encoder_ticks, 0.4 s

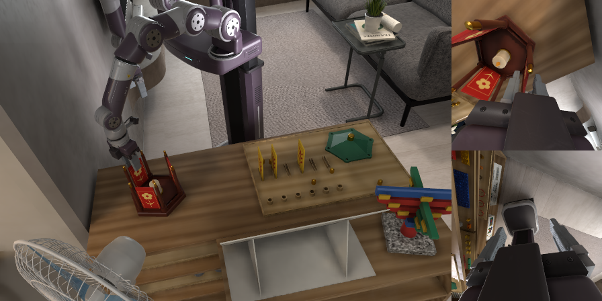R joints -14 24 35 118 1 2 13, 329 -117 170, 0 -1 -100, 0 -100 1, 94. L joints 5 62 10 68 0 43 10, 555 241 140, -7 -2 -100, 27 -96 0, 30. Torso joints 783. Base. Camera 769 1152 996, -40 -60 -70, -77 63 -10
1891,2317,2452,3394,2057,2069,2195,94,2109,2758,2159,2825,2050,2539,2164,30,783,0,0,2048

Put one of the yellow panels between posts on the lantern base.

1891,2317,2452,3394,2057,2068,2195,94,2109,2739,2157,2835,2051,2548,2164,36,783,0,0,2048
